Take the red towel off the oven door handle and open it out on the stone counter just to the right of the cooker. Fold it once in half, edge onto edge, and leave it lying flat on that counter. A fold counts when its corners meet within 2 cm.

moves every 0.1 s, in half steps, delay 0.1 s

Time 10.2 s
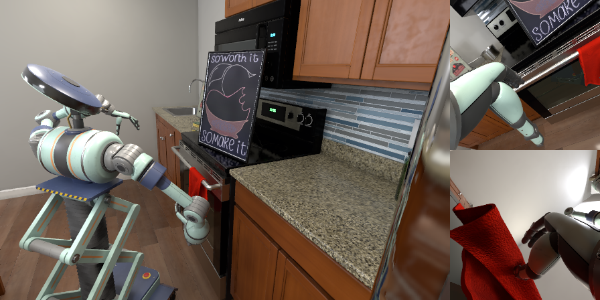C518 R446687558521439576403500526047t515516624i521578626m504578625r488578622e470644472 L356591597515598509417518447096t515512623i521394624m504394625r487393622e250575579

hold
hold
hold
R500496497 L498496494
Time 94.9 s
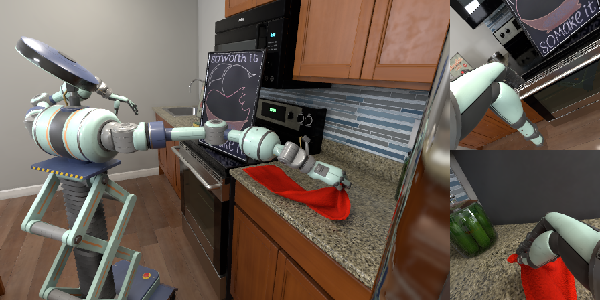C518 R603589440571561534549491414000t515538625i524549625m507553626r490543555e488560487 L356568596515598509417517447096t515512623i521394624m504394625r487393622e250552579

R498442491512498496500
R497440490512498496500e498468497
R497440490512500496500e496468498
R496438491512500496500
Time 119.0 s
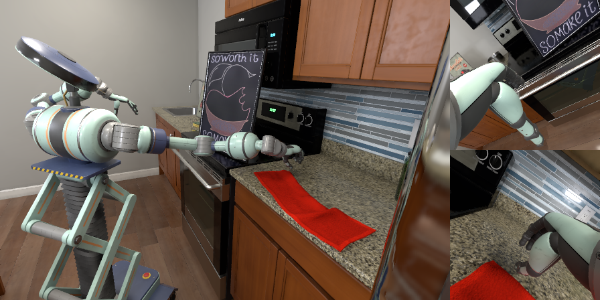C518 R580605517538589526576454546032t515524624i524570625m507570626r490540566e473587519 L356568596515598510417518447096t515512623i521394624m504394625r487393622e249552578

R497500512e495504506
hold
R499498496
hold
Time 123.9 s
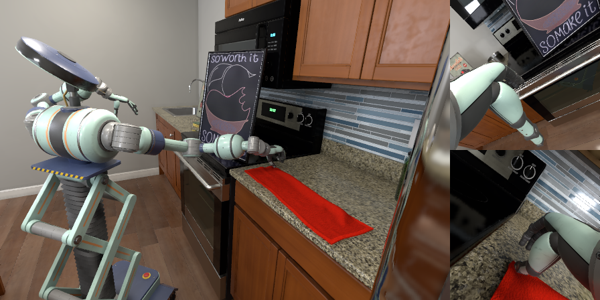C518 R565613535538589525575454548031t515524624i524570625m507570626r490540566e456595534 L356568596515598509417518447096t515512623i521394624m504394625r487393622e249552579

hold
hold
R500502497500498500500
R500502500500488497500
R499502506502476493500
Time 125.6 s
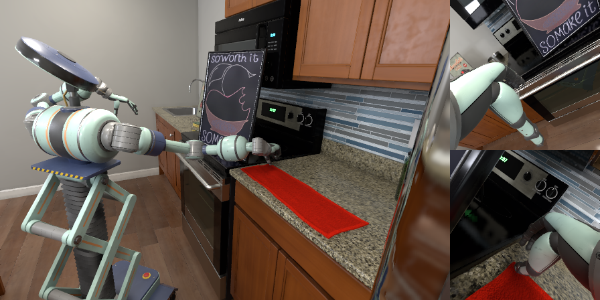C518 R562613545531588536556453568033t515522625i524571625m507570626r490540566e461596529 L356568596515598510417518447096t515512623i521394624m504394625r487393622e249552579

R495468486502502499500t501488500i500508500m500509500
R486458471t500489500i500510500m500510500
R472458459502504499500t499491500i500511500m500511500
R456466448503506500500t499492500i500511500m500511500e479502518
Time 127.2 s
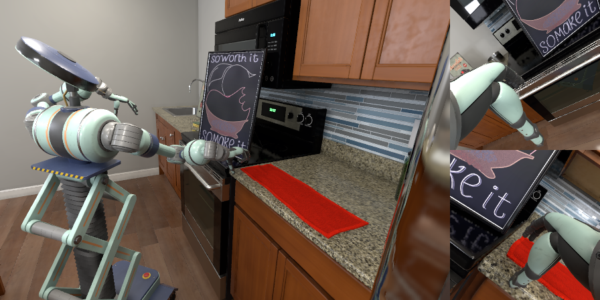C518 R517612518539586533567449555082t515498625i524594626m507595626r490540566e435608540 L356568596515598509417517447096t515512623i521394624m504394625r487393622e249552579

R498546497e464518505
R502530499e475506506
hold
hold
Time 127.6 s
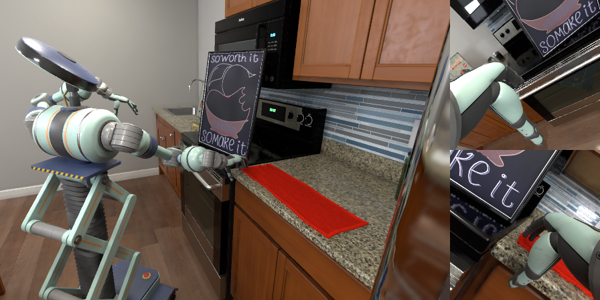C518 R516619518539586532567449554082t515498625i524594626m507595626r490540566e432611540 L356568596515598510417518447096t515512623i521394624m504394625r487393622e249552579

hold
R500502497498500501500
R504508495
R504512495498500501500
R501512494
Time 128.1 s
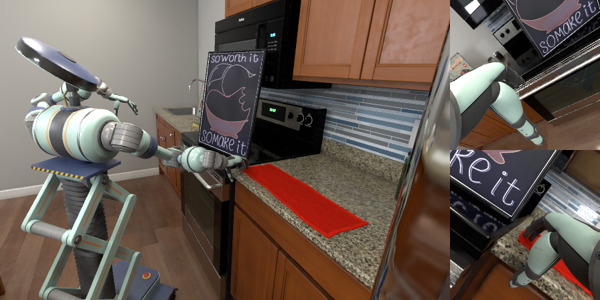C518 R517621517539587531567450555082t515498625i524594626m507595626r490540566e432612539 L356568596515598509417518447096t515512623i521394624m504394625r487393622e249552578

R499510496
hold
R500504497i499500500
Ri499499500m499498499
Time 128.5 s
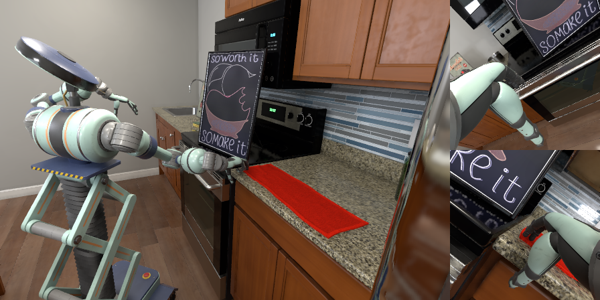C518 R517622517539587531567450555083t515498625i524596625m507596626r490540566e431612539 L356568596515598509417518447096t515512623i521394624m504394625r487393622e249552578

R496504495502500499500
R490504493506500495500
R484506489510500490500
R480506487512500486500i500497500m500498500
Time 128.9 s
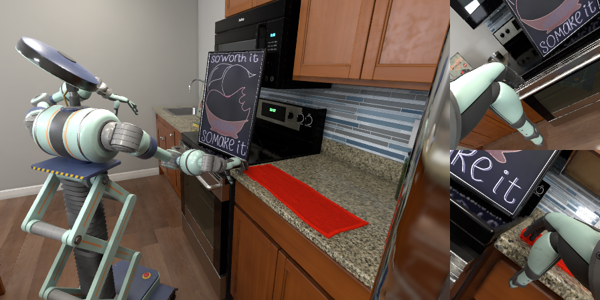C518 R515623516543583535565445553083t515498625i523596625m506596625r490540566e430614539 L356568596515598509417517447096t515512623i521394624m504394625r487393622e249552578

R476506485514500485500
R474506485515500484500m500498501
R474506485514502482500
R476508485514502482500i501499501m500500501
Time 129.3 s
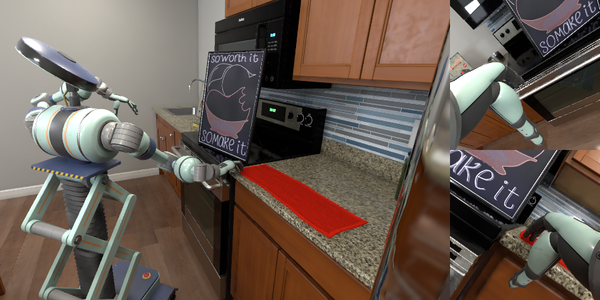C518 R510624514553573543557432546081t515498625i523594625m506594625r490540566e424617538 L356568596515598509417517447096t515512623i521394624m504394625r487393622e249552579

R478510487514500485500i500501501
R479510488512500486500i500501500
R484510492510500487500
R488508491507500490500m501500499
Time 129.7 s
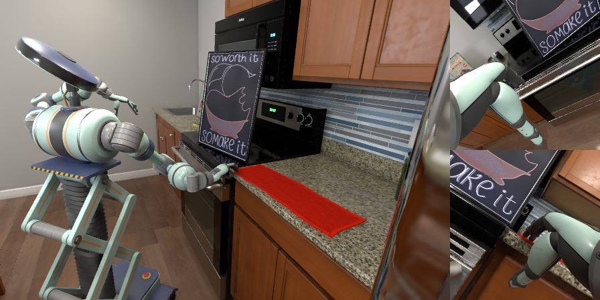C518 R506625512561562549548422539082t515498625i523595625m506595626r490540566e420620537 L356568596515598510417518447096t515512623i521394624m504394625r487393622e249552579

R492506493505500494500
hold
hold
hold
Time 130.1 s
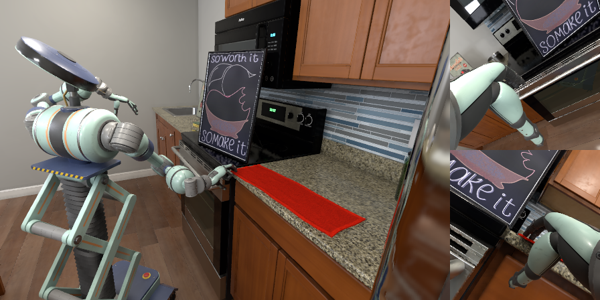C518 R505626512563559550546419537083t515498625i523596625m507596625r490540566e418621537 L356568596515598510417518447096t515512623i521394624m504394625r487393622e249552579

R499498498t500501499i500495500m500496500e496486511
R500496497502498499500t500503499i500494500m500494500e504480515
R500496497i500493500e506478515
R500496497t500505500i500493500m500495500e503476518
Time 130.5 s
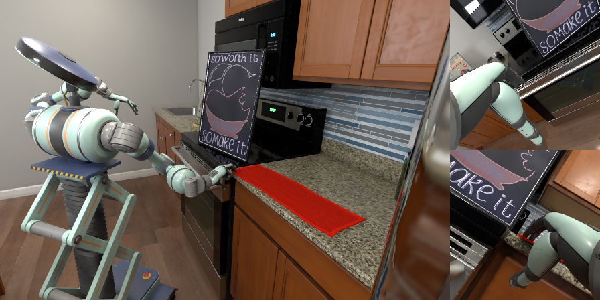C518 R505626512563558551545419537077t515501624i524592625m507592625r490540566e421619538 L356568596515598510417518447096t515512623i521394624m504394625r487393622e249552578

Rt500507500i500493500m500495500e501476519
R499496498i500493500m500495500e503476518
R500494497502500499500t500506500i500493500m500495500e503474518
R502494499t500505500i500493500m500495500e502474516
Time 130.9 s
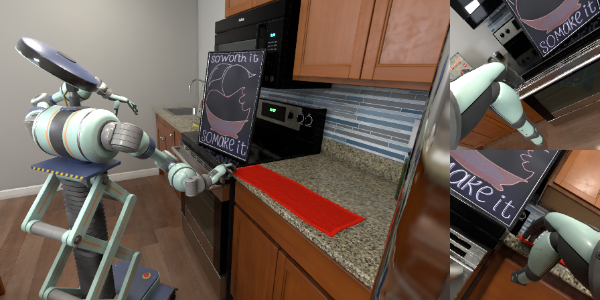C518 R505625512563558552545418537065t515508624i524586625m506588625r490540566e424615540 L356568596515598509417518447096t515512623i521394624m504394625r487393622e249552578

R503494500t500505500i500493500m500495500e502474516
R502494499t500505500i500494500m500495500e502474516
R502492499t500504500i500494500m500495500e502472516
R504492499502500499500t500504500m500495500e502474516
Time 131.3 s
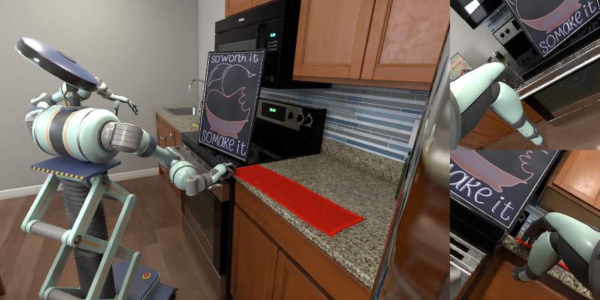C518 R506623513563558552544418536052t515514624i524580625m506582625r490540566e427610542 L356568596515598510417518447096t515512623i521394624m504394625r487393622e249552578

R504494499t500504500i500496500m500495500e502474516
R502496499t500504500i500496500m500495500e501474514
R502494499t500504500i500496500m500495500e499474516
R503494500t500503500i500496500m500495500e501472514
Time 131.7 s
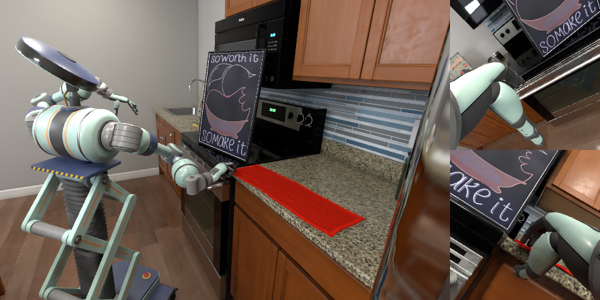C518 R507622513564557552544418536043t515518624i524575625m506576625r490540566e431606543 L356568596515598510417518447096t515512623i521394624m504394625r487393622e249552578

R503494500502500499500t500503500i500496500m500495500e500474513
R502494499t500503500m500495500e500474513
R503494498t500504500i500497500m500495500e500474513
R503494498i500497501m500495500e498476511
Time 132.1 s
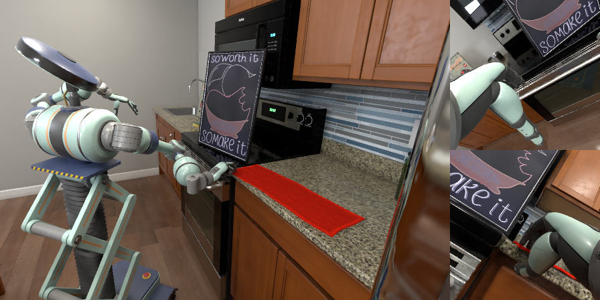C518 R507621514564556552544417535034t515522624i524571625m506571625r490540566e434601544 L356568596515598509417518447096t515512623i521394624m504394625r487393622e249552578

R502494499t500504500i500497501m500495500e493482510
R502494499502500499500t500504500i500496500m500495500
R503494500t500504500i500494500m500495500
R503494500t500504500i500494500m500495500
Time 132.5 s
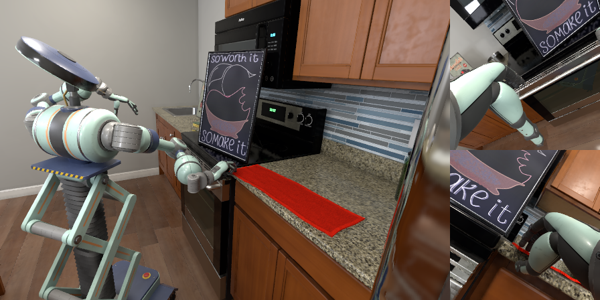C518 R508620514564556553543417535024t515526624i524566625m506565625r490540566e435599545 L356568596515598509417517447096t515512623i521394624m504394625r487393622e249552578

R502494499t500504500i500495500m500495500
R502492499502500499500t500504500i500494500m500495500
R502492499t500504500i500494500m500494500
R502494499t500504500i500494500m500494500
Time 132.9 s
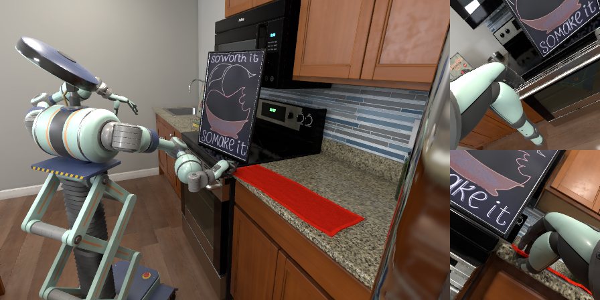C518 R509618515564555553543416535013t515531624i524559626m506559626r490540566e435599545 L356568596515598509417517447096t515512623i521394624m504394625r487393622e249552578

R502496499t500504500i500494499m500494499
Rt500504500i500494499m500494499
Rt500504500i500494500m500494499
Rt500504500m500494500
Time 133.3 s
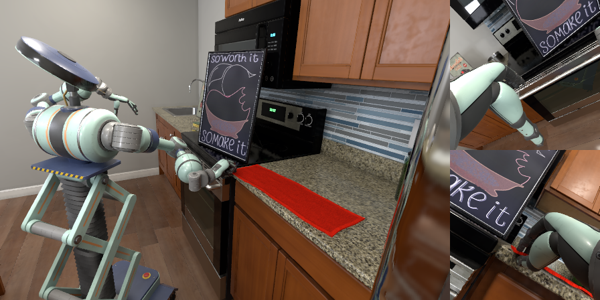C518 R509618515565555553543416534003t515536624i524553626m507554626r490540566e435598545 L356568596515598510417518447096t515512623i521394624m504394625r487393622e249552578

Rt500505500i499494499m500493499
Rt500505500m499493499
Rt500506499m499497498
Rt500508499i499497499
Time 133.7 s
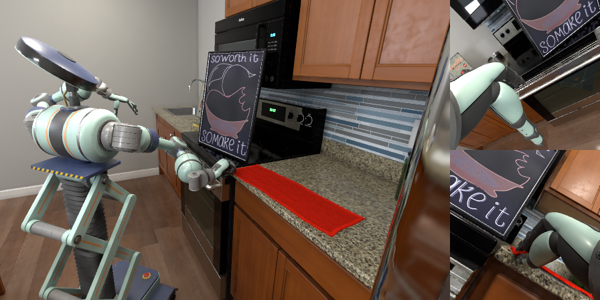C518 R509617515565555553542416534000t515537625i525551626m507553627r490540566e435598545 L356568596515598510417518447096t515512623i521394624m504394625r487393622e249552578

Rt500510497i498494498m499492496
R500502497t502523491i496488495m498485493r500501498
R500500497t504535482i494481491m497479488r500500497
R502488496501502502500t505537480i493480491m499478487r500500497
R505474496504502502500r500500497
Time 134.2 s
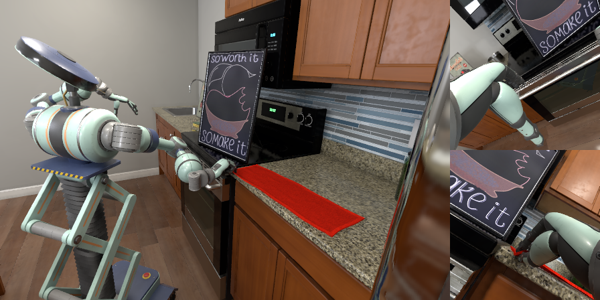C518 R509617515565555553543416534000t514541624i524550626m505550626r490540564e435598546 L356568596515598509417518447096t515512623i521394624m504394625r487393622e249552578

R512458499508506504500r500500497e495458516
R522448499513510508500t505537480i493481491m497479487r500500497e497440522
R537442500517514510500r500500497e497432522
R550442503521516512500r500501497e494430519
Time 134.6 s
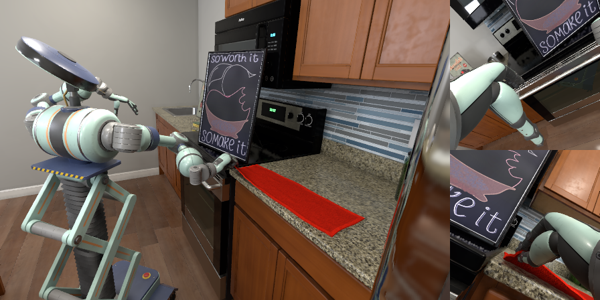C518 R513608516565554553548416525000t515540625i525550625m507550627r490540560e437587548 L356568596515598509417518447096t515512623i521394624m504394625r487393622e249552579

R558444504522516513500i493480490e496426515
R561446505522514513500r500501498e498428511
R562446506522516513500r500501498e493428510
R556450506520516513500e492432509
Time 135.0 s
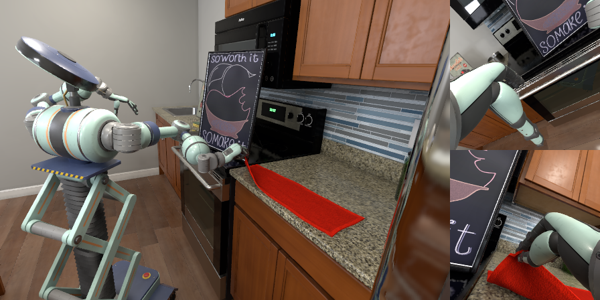C518 R526595517566551555558419505000t515540625i524550626m507550627r490542557e440571549 L356568596515598510417518447096t515512623i521394624m504394625r487393622e249552578

R534468502512510506500r500501499e488456507
Re488488504
R499500496500500500500
hold
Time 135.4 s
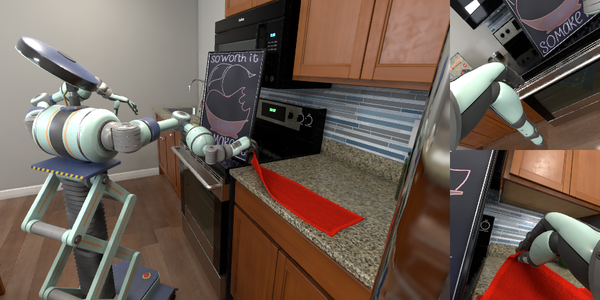C518 R532590518567550554562421496000t515540625i524550626m507550627r490543556e440566549 L356568596515598509417517447096t515512623i521394624m504394625r487393622e249552578

hold
R500500497
hold
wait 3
R524502489508512507500
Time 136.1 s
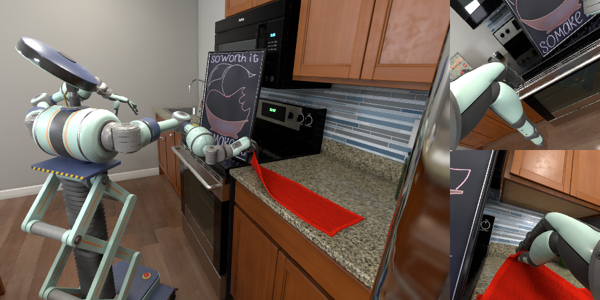C518 R532590518567550554562421496000t515540625i524550626m507550627r490543556e441566549 L356568596515598509417518447096t515512623i521394624m504394625r487393622e249552578

R553504481515522514500
R562504479518526514500e503462498
R561504478518528514500
R561502478518526514500
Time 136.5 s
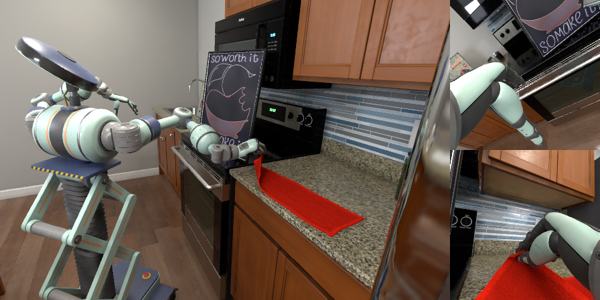C518 R545591514572551548567430475000t515540625i524550626m507550627r490543556e444558547 L356568596515598510417518448096t515512623i521394624m504394625r487393622e249552578

R561502478516526515500
R560502480516528515500e510472490
R560502480518528514500e514468485
R561502478518526514500
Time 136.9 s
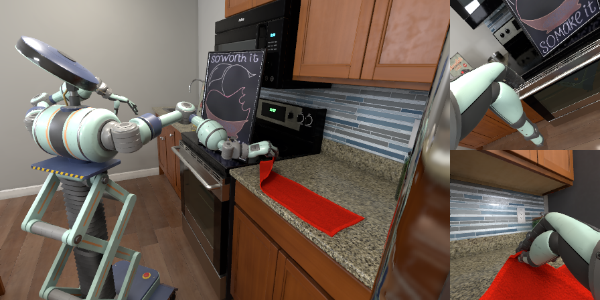C518 R559593510575553540566442452000t515540625i524550626m507550627r490543556e449551543 L356568596515598509417518447096t515512623i521394624m504394625r487393622e249552578

R561502478515526514500
R561500478515526514500
R559502479518526514500
R559502479518528514500
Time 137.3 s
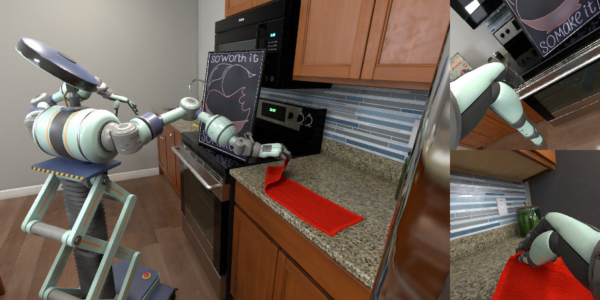C518 R573594505576556532560456433000t514540625i524550626m507550627r490543556e455546537 L356568596515598509417518447096t515512623i521394624m504394625r487393622e250552578

R561502478516528515500
R561502478516526515500
R556502478515524514500
R534500485510516507500
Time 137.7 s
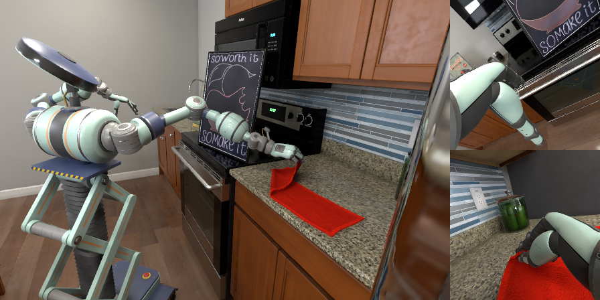C518 R586595501575561524549472418000t514540625i524549625m507550627r490543556e464546529 L356568596515598510417518447096t515512623i521394624m504394625r487393622e250552578

hold
R498496497500500500500
hold
hold
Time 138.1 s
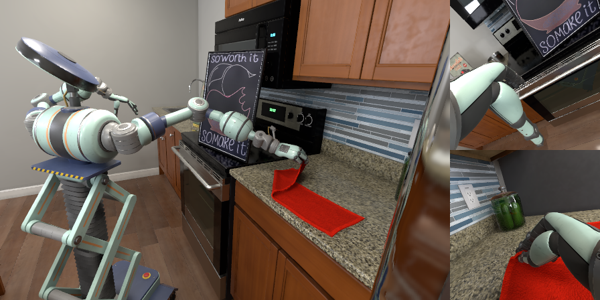C518 R588595501575562523548473416000t514540625i524549625m507550627r490543556e465546528 L356568596515598509417518447096t515512623i521394624m504394625r487393622e250552579

hold
hold
hold
R499496496
hold
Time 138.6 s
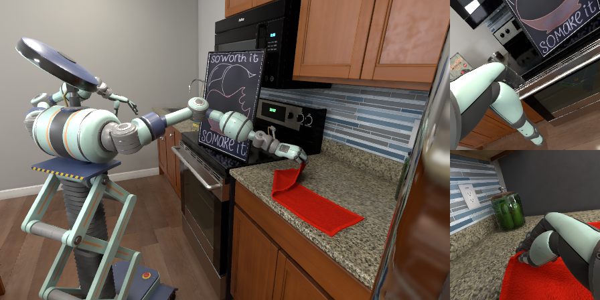C518 R588595500575562523548473416000t514540625i524549625m507550627r490543556e465546528 L356568596515598509417518447096t515512623i521394624m504394625r487393622e250552579

hold
hold
hold
R510500460512510503500
R521502425525522507500
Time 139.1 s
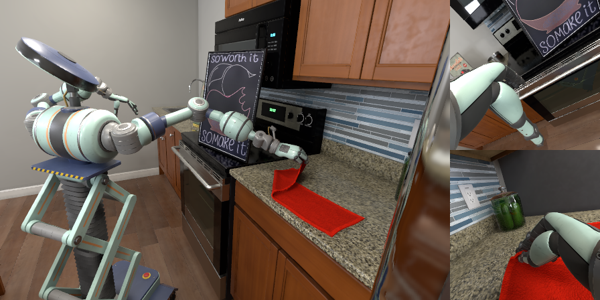C518 R588595500575562523547474416000t514540625i524549625m507550627r490543556e467545526 L356568596515598509417518447096t515512623i521394624m504394625r487393622e250552578

R526504408529524509500
R526502411529524509500
R524502412528524507500
R523500413528524507500
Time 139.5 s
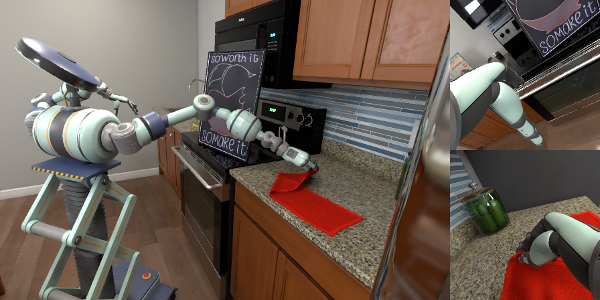C518 R594596480576561522531496405000t514540625i524549625m507550627r490543556e476541510 L356568596515598510417518448096t515512623i521394624m504394625r487393622e250552579

R523500413528524507500
R524502412528524507500e535528439
R521504415528522507500e533534441
R518504420528522507500
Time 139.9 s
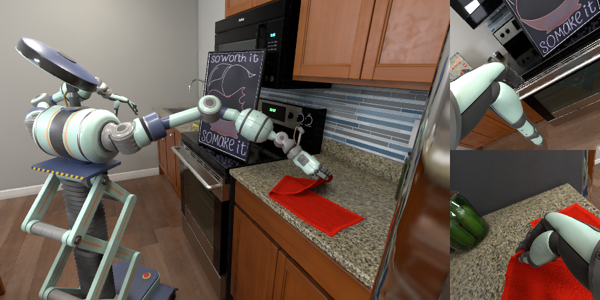C518 R600597462576561521512518402000t514540625i524549625m507550627r490543556e484542493 L356568596515598509417518447096t515512623i521394624m504394625r487393622e249552578

R511506424526524505500
R504506432527526503500
R497508442527526500500
R490510450527524500500
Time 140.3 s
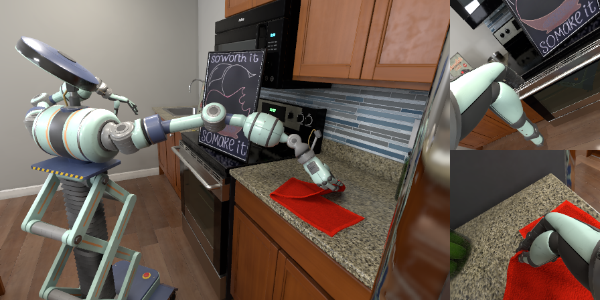C518 R602599446578559519493538408000t514540624i524549625m507550627r490543556e488548479 L356568596515598509417517447096t515512623i521394624m504394625r487393622e249552579

R484510455526524498500
R481512457526526495500
R479514458526528495500
R479512458526528498500
